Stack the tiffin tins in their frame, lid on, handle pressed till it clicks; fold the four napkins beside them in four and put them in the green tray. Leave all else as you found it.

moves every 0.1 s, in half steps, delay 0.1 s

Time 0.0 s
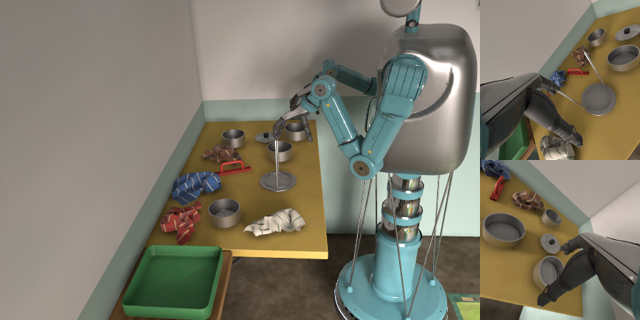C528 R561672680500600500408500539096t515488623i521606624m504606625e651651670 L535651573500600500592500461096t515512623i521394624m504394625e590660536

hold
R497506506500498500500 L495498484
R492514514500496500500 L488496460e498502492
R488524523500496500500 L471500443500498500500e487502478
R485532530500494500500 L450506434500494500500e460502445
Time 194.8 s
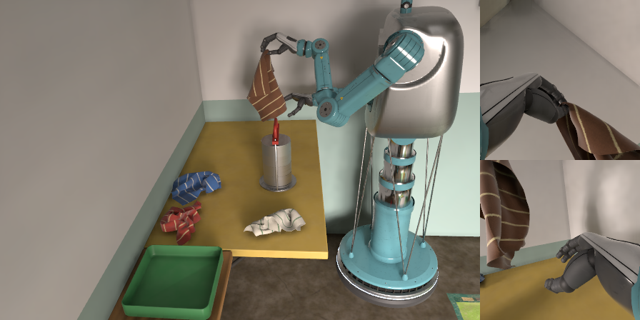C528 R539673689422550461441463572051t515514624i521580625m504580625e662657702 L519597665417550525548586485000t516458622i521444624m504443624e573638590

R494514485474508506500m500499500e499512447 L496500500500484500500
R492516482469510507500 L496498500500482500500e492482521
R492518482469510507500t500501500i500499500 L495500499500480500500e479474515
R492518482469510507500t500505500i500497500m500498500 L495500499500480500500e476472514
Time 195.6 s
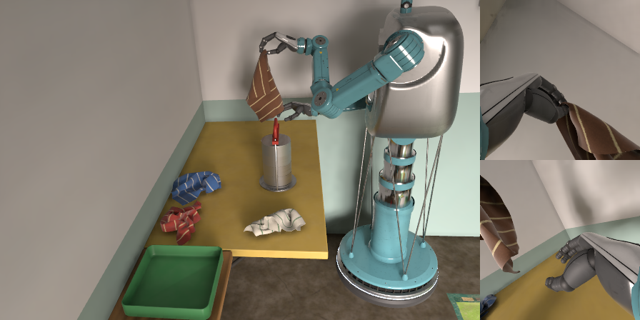C528 R536678683414528457452486586046t515516624i521577625m504578625e660659682 L517597664414551507551586496000t516458622i521444624m504443624e570631597

Re494496561 L500500500
Re490494566
R500502500497500499500e486492562 L500500500500498500500
R496508493487504501500t500501500e485494530 L498500501500492500500e490486506
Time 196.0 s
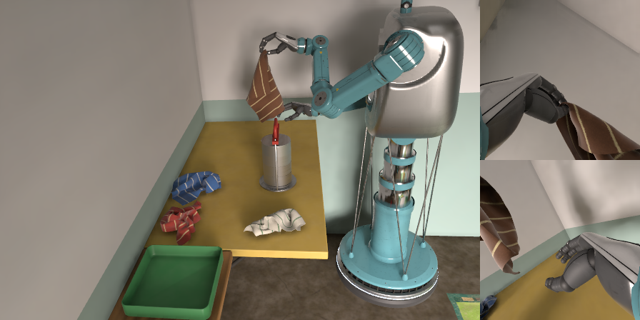C528 R536677683414528457452486587047t515516624i521578625m504578625e659659694 L517597664414551507551586496000t516458622i521444624m504443624e570631597

R492512486477508504500t499500500 L496500500500486500500e483474510
R490510483476508507500t500504500i500497500m500498500e497508439 L494500497500484500500e486474511
R496510489482506506500t500501500i500499500m500499500e505508418 L496500498500488500500
R501508495e506504443
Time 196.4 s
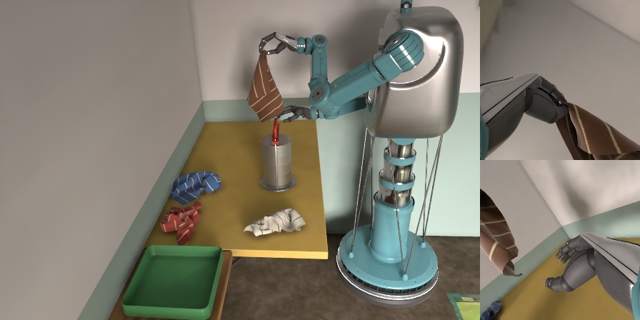C528 R535679681412520458456497590046t515516624i521577625m504577625e657659692 L516597664414551499551586500000t516458622i521444624m504443624e567627599

R502504499497502499500
hold
L500500500500500500500
R500500500
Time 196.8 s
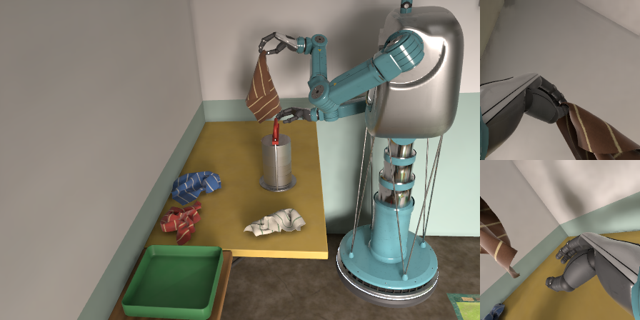C528 R535680680411517458458500591044t515517624i521576625m504577625e658659684 L516597664414551497551586501000t516458622i521444624m504443624e567627599

hold
hold
hold
hold
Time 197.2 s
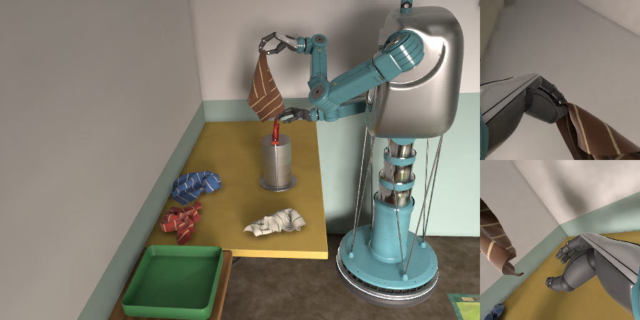C528 R535680680411517458458500591044t515517624i521576625m504577625e658659684 L516597664414551497551586501000t516458622i521444624m504443624e567627599

hold
hold
hold
hold
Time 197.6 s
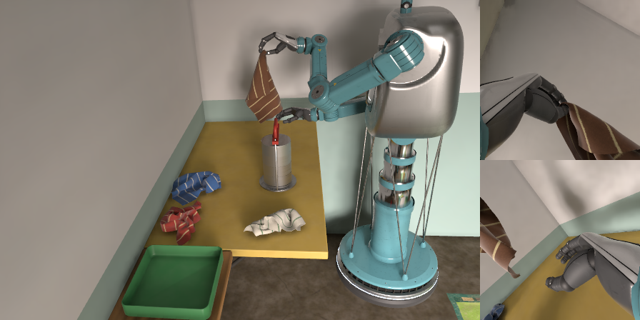C528 R535680680411518458458500591044t515517624i521576625m504577625e658659684 L516597664414551497551586501000t516458622i521444624m504443624e567627599

hold
hold
hold
hold
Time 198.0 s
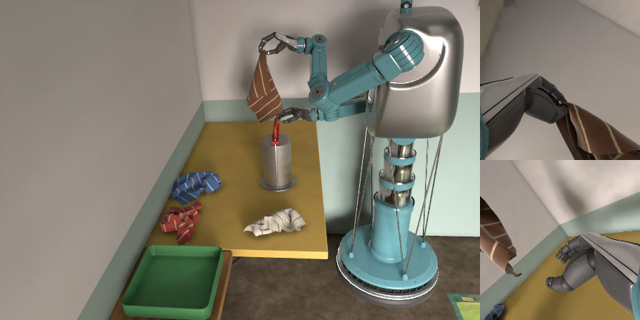C528 R535680680411518458458500591044t515517624i521576625m504577625e658659684 L516597664414551497551586501000t516458622i521444624m504443624e567627599

hold
hold
hold
hold
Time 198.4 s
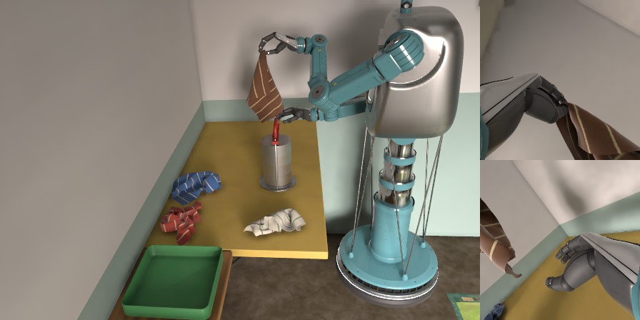C528 R535680680411518458458500591044t515517624i521576625m504577625e658659684 L516597664414551497551586501000t516458622i521444624m504443624e567627599

hold
hold
hold
hold
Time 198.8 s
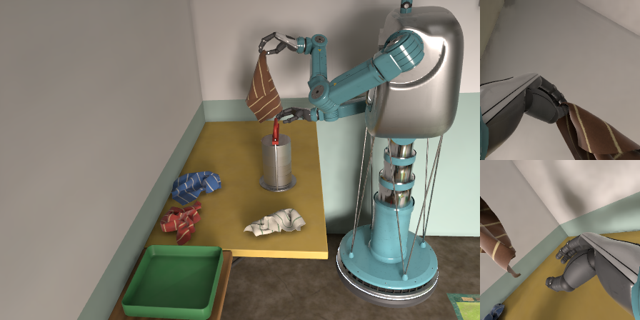C528 R535680680411518458458500591044t515517624i521576625m504577625e658659684 L516597664414551497551586501000t516458622i521444624m504443624e567627599

hold
hold
hold
hold
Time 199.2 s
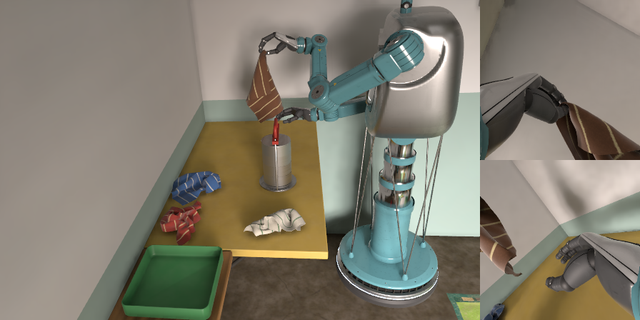C528 R535680680411518458458500591044t515517624i521576625m504577625e658659684 L516597664414551497551586501000t516458622i521444624m504443624e567627599

hold
hold
hold
hold
hold
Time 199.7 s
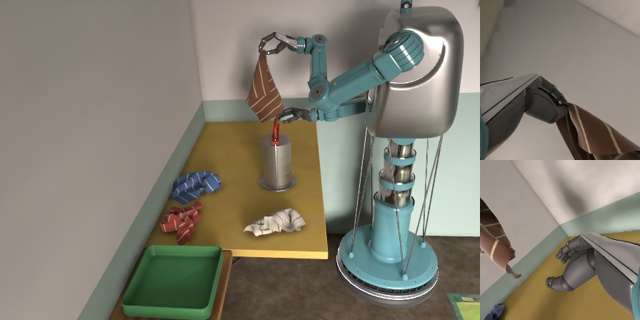C528 R535680680411518458458500591044t515517624i521576625m504577625e658659684 L516597664414551497551586501000t516458622i521444624m504443624e567627599

hold
hold
hold
hold
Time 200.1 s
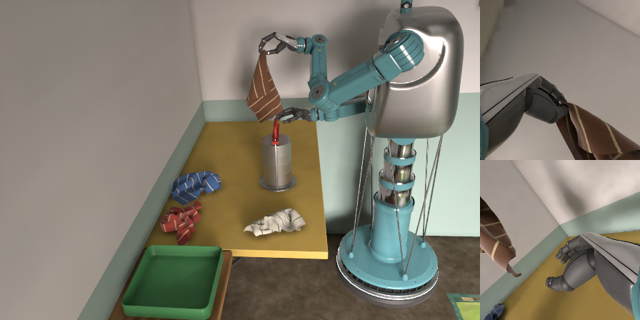C528 R535680680411518458458500591044t515517624i521576625m504577625e658659684 L516597664414551497551586501000t516458622i521444624m504443624e567627599

hold
R488500488501500497500
R475498478501502495500
R462498467503504494500e460496487
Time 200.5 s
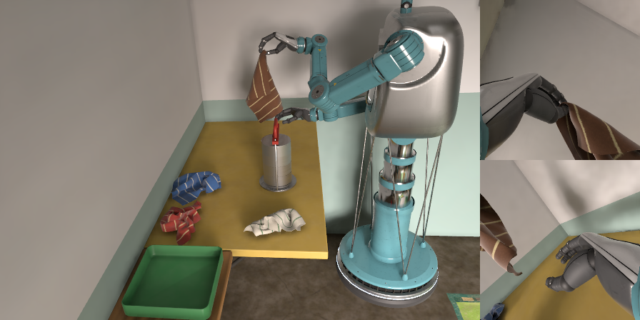C528 R533680679411519459458500591044t515517624i521576625m504577625e657659684 L516597664414551497551586501000t516458622i521444624m504443624e567627599

R456498461504504491500e448494503
R452496459506504490500e440490508
R452496459504504491500e436488505
R449494461504502491500e433484505 L500500500
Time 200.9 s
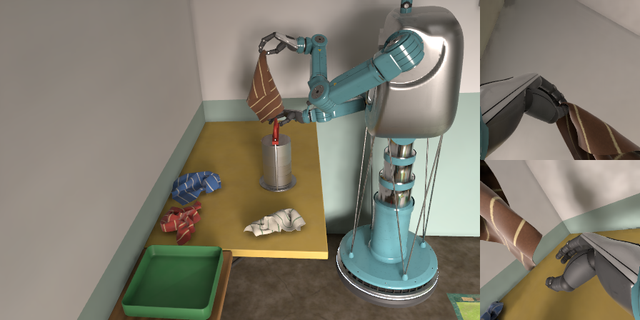C528 R524679671411525462461500592044t515517624i521576625m504577625e646658683 L516597664414551497551586501000t516458622i521444624m504443624e567627599

R451492464503502494500e433480505
R462486476e449482504
R477484488e471488506
R487480494e483494507
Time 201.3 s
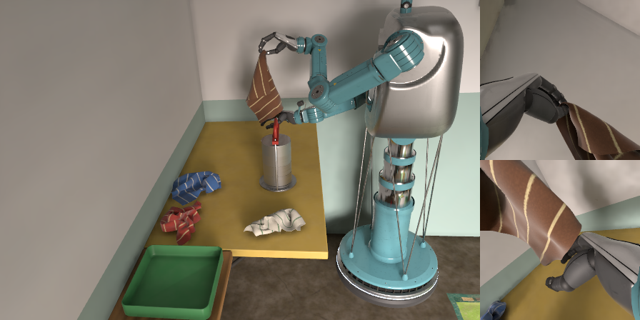C528 R514677664411529464462500593044t515517624i521576625m504577625e633654683 L516597664414551497551586501000t516458622i521444624m504443624e567627599

R491476496e487496510
R494476497e490496511
R495478499e490496511
R495480499e492496507
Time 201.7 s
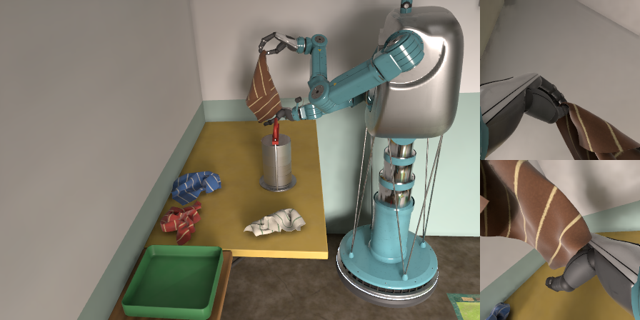C528 R513672664411529464462500593044t515517624i521576625m504577625e630653685 L516597664414551497551586501000t516458622i521444624m504443624e567627599

R496486500e495498503
R497492499
hold
hold
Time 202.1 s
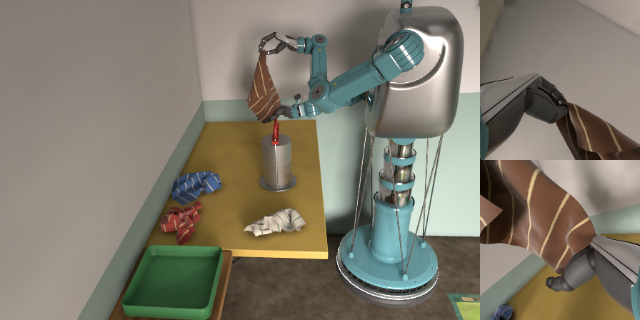C528 R512670664411529464462500593044t515517624i521576625m504577625e629653686 L516597664414551497551586501000t516458622i521444624m504443624e567627599

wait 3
Ri500499500m500499500
R503500501
R504498500t500505500i500497500m500498500
R505498501t500502500i500498500m500498500
Rt500505500i500495500m500495500
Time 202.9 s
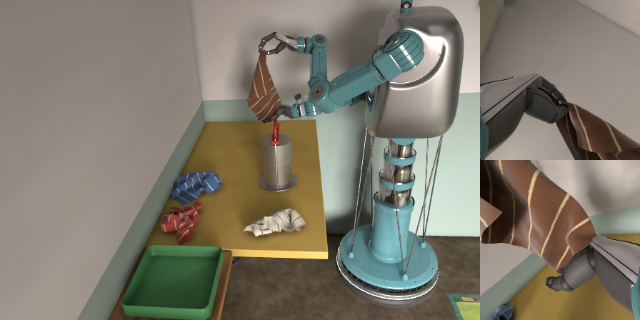C528 R512670663411529464462500592041t515519624i521575625m504575625e630653686 L516597664414551497551586501000t516458622i521444624m504443624e567627599

Rt500504500i500495500m500495500
Rt500507500i500493500m500493500
Rt500504500
Rt500504500i500495500m500495500
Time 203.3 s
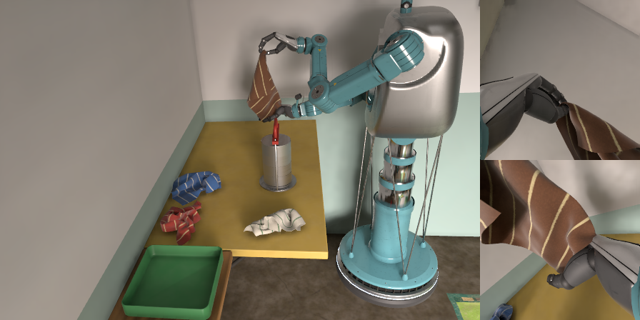C528 R513670664411529464462500592029t515524624i521568625m504569625e630653687 L516597664414551497551586501000t516458622i521444624m504443624e567627599

Rt500504500i500496500m500495500
Rt500504500
Rt500502500m500499500
Rt500507498i500495499m500498499
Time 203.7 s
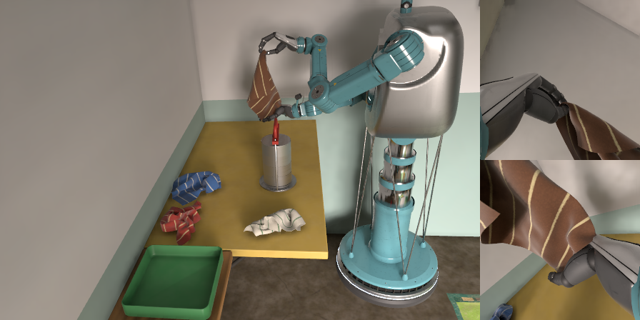C528 R513670664411529464462500592020t515528624i521564625m504563625e630653687 L516597664414551497551586501000t516458622i521444624m504443624e567627599

Rt500501500i500499500m500499500
Rt500505499i500497499m500498499
Rt500499501i500499501m500499501
Rt500503500i500497500m500497500
Rt499500500i500501500m500500501
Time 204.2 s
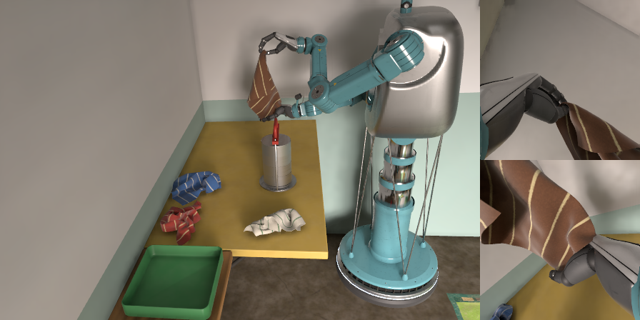C528 R513670664411529464462500592014t515532624i521561625m504562625e630653687 L516597664414551497551586501000t516458622i521444624m504443624e567627599

Rt500508498i500496498m500497499
Rt500499500i500499500m500499500
Rt501505499i500496499m500497499
Rt501508498i500494499m500497499
Rt501513496i499492497m500496498
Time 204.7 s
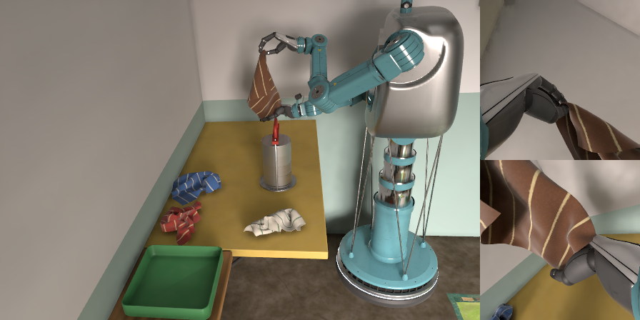C528 R513670664411529464462500592008t515535623i521558625m504559625e630653687 L516597664414551497551586501000t516458622i521444624m504443624e567627599

Ri499493498
Rm500497499
hold
Rt501507498i500494498m500498500
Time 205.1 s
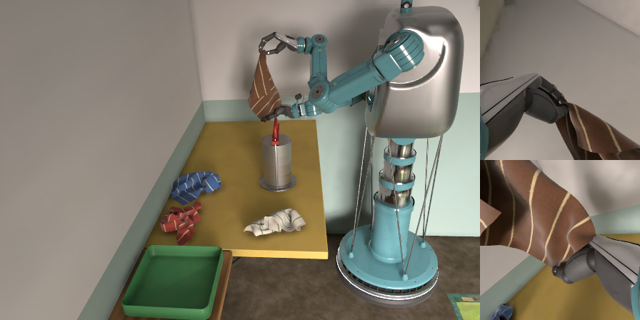C528 R513670664411529464462500592000t515542622i520554624m504555623e630653687 L516597664414551497551586501000t516458622i521444624m504443624e567627599

hold
Rt501508498i500493498
Rm500498500
hold
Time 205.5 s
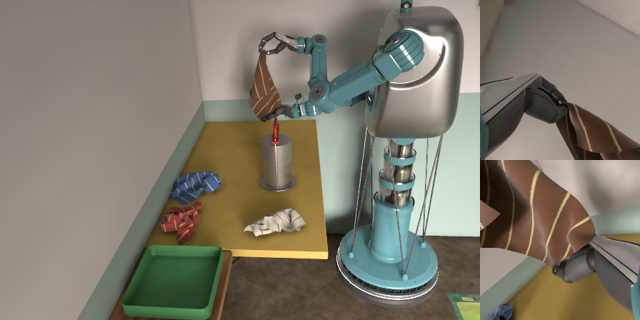C528 R513670664411529464462500592000t515543622i521554624m504554623e630653687 L516597664414551497551586501000t516458622i521444624m504443624e567627599

Rt501509497i499492497m500497500
Ri499491497m500497499
hold
Rt502510496
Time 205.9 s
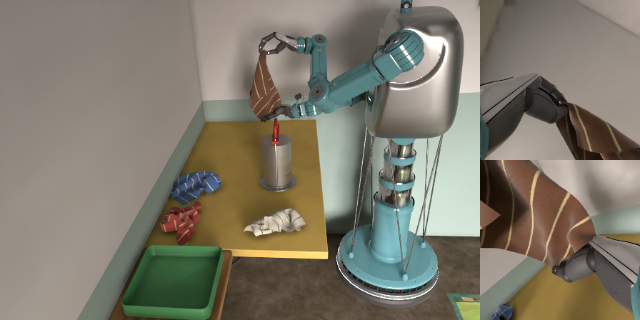C528 R513670664411529464462500592000t515543623i521554625m504553624e630653687 L516597664414551497551586501000t516458622i521444624m504443624e567627599

hold
Rm501497499
hold
hold
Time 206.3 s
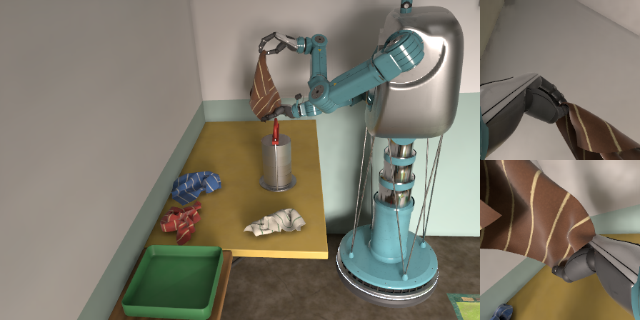C528 R513670664411529464462500592000t515542623i520553625m504553624e630653687 L516597664414551497551586501000t516458622i521444624m504443624e567627599

hold
hold
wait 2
R501496506509498499500 L499500494500504500500
R504494514518496499500 L497502488500508500500e490502476
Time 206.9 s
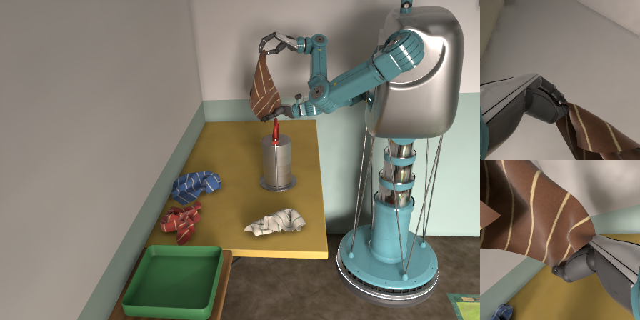C528 R513670664411529464462500592000t515542623i521553625m505553624e630653687 L516597664414551497551586501000t516458622i521444624m504443624e567627599

R505490520523494500500 L497504483501512502500
R506486522529492502500 L496504481501514502500
R505480525532490502500i500491497 L494504478500514500500
R505478525532490502500 L497506479500514500500
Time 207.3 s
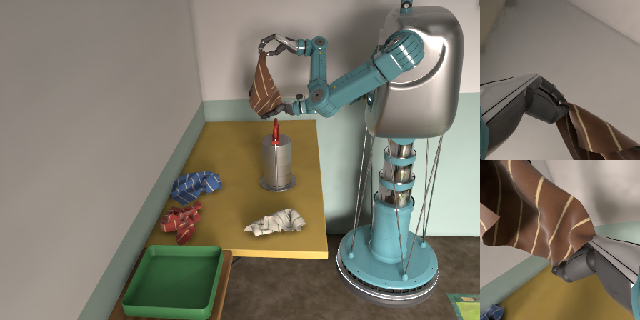C528 R514668668413535465458485590000t515542623i521553625m505553624e631653692 L516598661414550505550587497000t516458622i521444624m504443624e565628592

R505478525531492501500 L498508480500514500500
R505476525531492501500e501492546 L496506481500514500500
R505474525533490501500 L496508481500514500500
R505474525533490501500 L497510483500514500500
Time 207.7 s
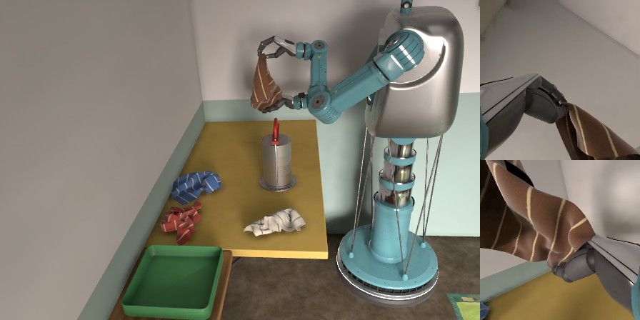C528 R515663673415542469453464581000t515542623i522552625m505553624e632652701 L515599657415550514549587492000t516458622i521444624m504443624e564631583

R506470522532492502500 L497510483500512500500
R507470524531492501500 L495510484500512500500
R507470524531492501500 L497510488500512500500
R505468525532490502500 L498510489500512500500
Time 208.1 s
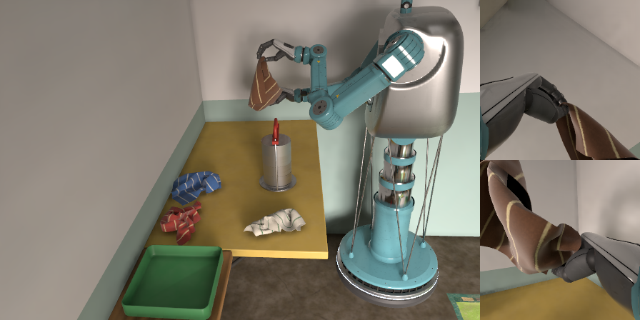C528 R517657678417549474448446566000t515542623i522552625m505553624e633649710 L514601654416550522549586487000t516458622i521444624m504443624e564632574

R506466522531490501500t502511496e497474550 L497510490500512500500
R505464525531492501500e496470551 L497512490500512500500
R507462524532492502500 L497514490501512497500
R506460522532490502500 L498516492501512497500e499494463
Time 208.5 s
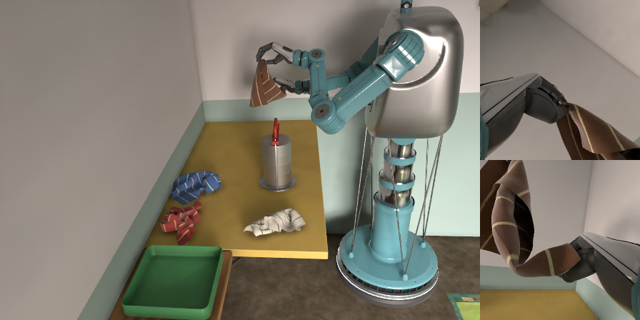C528 R518650684418554481445432549000t515542623i522552625m505553624e633644720 L514603652419550529547586483000t516458622i521444624m504443624e564633567

R506456522531490501500 L498516492499512498500
R499502503500500500500 L500496504500498500500
hold
R500500500i499491496 L501492506
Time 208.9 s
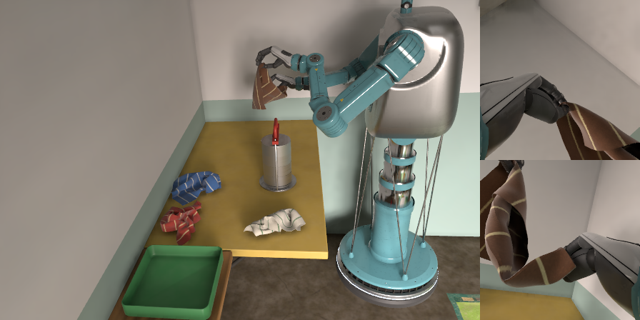C528 R518647685418554483444428542000t515542623i522552625m505553624e633642723 L513605650421551533547586481000t516458622i521444624m504443624e564632562

hold
hold
hold
hold
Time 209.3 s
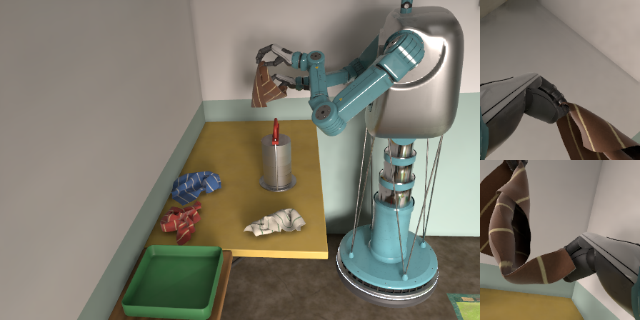C528 R518647685418554483444428542000t515543623i522552625m505553624e633642723 L513604651420551532547586482000t516458622i521444624m504443624e564632564

hold
hold
hold
hold
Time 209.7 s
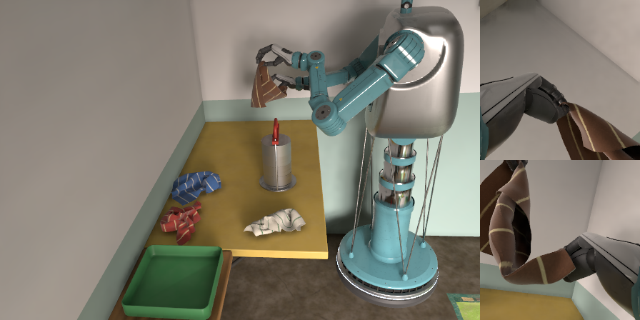C528 R518647685418554483444428542000t515543623i522552625m505553624e633642723 L513604651420551532547586481000t516458622i521444624m504443624e564632564

hold
hold
hold
hold
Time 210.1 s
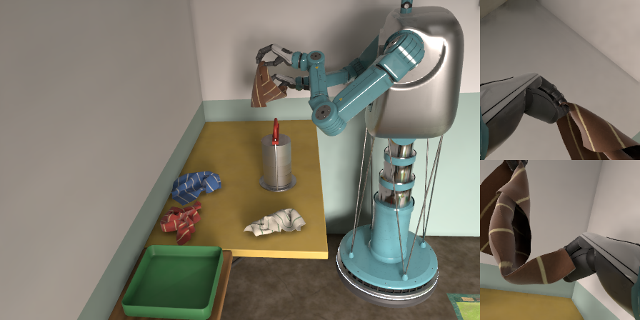C528 R518647685418554483444428542000t515543623i522552625m505553624e633642723 L513604651420551532547586481000t516458622i521444624m504443624e564632564

hold
hold
hold
hold
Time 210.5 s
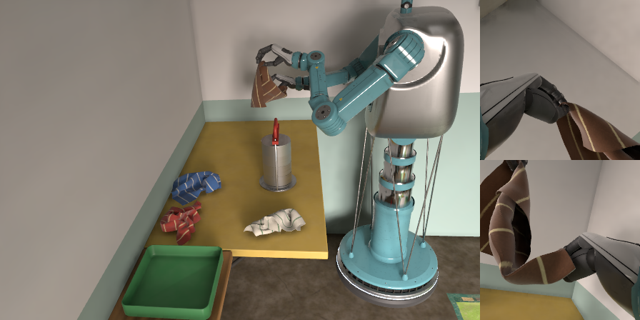C528 R518647685418554483444428542000t515543623i522552625m505553624e633642723 L513604651420551532547586481000t516458622i521444624m504443624e564632564

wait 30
Re514522476
R500500500e525540452
Re529544439
Re527540435
